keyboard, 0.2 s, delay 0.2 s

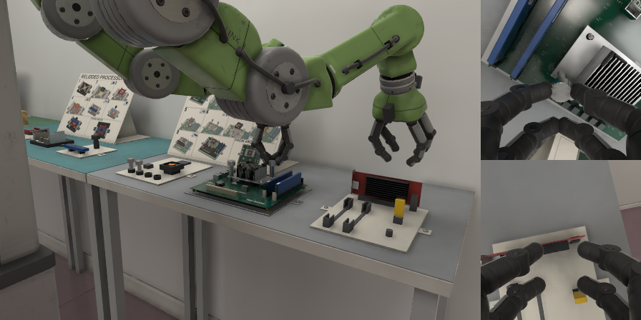R 338 172 741, 30 90 30, 71 0 -71, 30, tips 18 -23 147, 18 23 147, -18 23 147, -18 -23 147. L 85 235 931, 1 100 7, -100 1 2, 14, tips 18 15 146, 18 -15 146, -18 -6 146, -18 3 146. Base. Camera 1192, 0 25 97, 100 -1 0

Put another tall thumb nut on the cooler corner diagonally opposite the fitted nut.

L> d6 s4 e26 x14
